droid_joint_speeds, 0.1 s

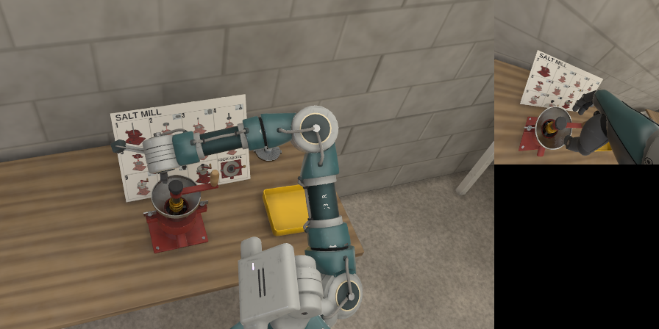R joints 129 24 -117 99 90 -91 113, 556 -77 1120, 0 1 -100, 68 -73 -1, 50, tips 15 15 124, 24 79 125, 6 80 125, -10 41 66, -22 39 60. Torso joints 679. Base. Camera -87 302 2153, 42 -43 -80, -61 -78 10

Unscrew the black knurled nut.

[-0.14, -0.11, -0.08, -0.20, 0.08, -0.17, 0.53, 0.46, 0.000, 0.000, 0.000, 0.000, 0.000, 0.000, 0.000, 0.000, 0.000, 0.000, 0.000, 0.000, 0.000, 0.000, 0.000, 0.000, 0.000, 0.000, 0.00]
